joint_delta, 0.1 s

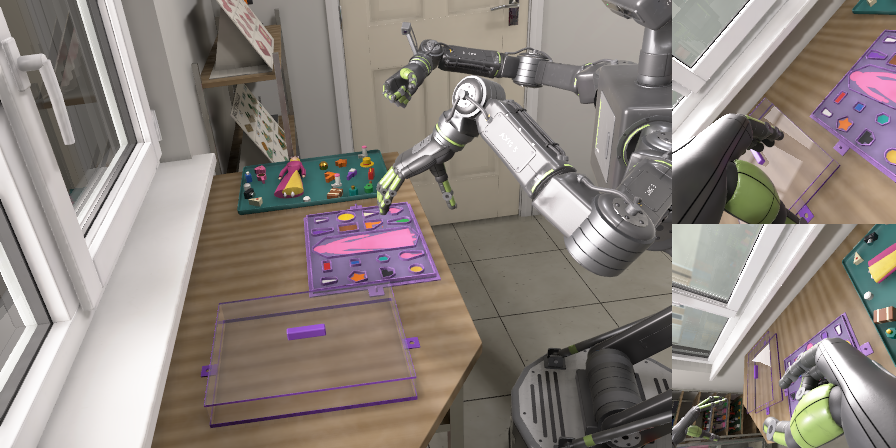R joints 77 59 -61 83 -38 58 -128, 538 -189 295, -24 97 2, 87 23 -44, 21, tips 15 22 125, 15 72 126, 6 44 74, -10 40 66, -21 39 59. L joints 101 67 -70 116 79 -90 47, 454 289 241, 0 0 -100, -100 0 0, 96, tips 15 12 123, 21 -106 124, 4 -106 125, -13 -107 122, -28 -104 102. Torso joints 301. Base. Camera 343 1257 762, 23 -84 -49, -97 -21 -11

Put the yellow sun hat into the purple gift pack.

R494492461453639409549500t500500500i500501500m500500500r500500500l501499500 L499501499501499501501500 T501
